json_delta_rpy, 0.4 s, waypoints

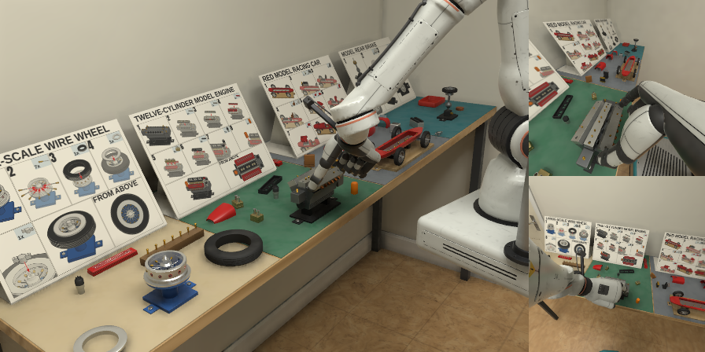R 443 202 108, 48 13 -87, 25 -97 -1, 81, tips 22 -1 177, 21 138 178, 9 64 89, -14 61 80, -31 59 72. Base. Camera -488 1078 641, 75 -54 -38, -60 -80 -5

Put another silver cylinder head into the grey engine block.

{"arm": {"position": {"x": 3.7, "y": 1.0, "z": -7.7}, "grip": 0.48, "thumb": {"thumb_x": 0.0, "thumb_y": 27.0, "thumb_z": 1.0}, "index": {"index_x": 1.1, "index_y": -26.7, "index_z": 2.4}, "middle": {"middle_x": 0.0, "middle_y": 0.0, "middle_z": -0.1}, "ring": {"ring_x": -0.2, "ring_y": 0.3, "ring_z": -0.1}, "little": {"little_x": 0.5, "little_y": 0.0, "little_z": -0.1}}}
